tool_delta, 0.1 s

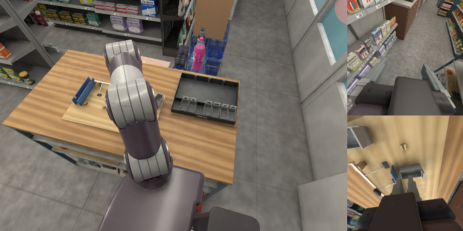R -232 747 547, -23 97 7, -32 -1 -95, 18. L -488 530 -365, -87 50 4, 5 0 100, 94. Base. Head -75 58. Camera 1713, 0 85 53, 100 0 0

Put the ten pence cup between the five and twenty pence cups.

R499501508500499500500 L500500500 B500500500
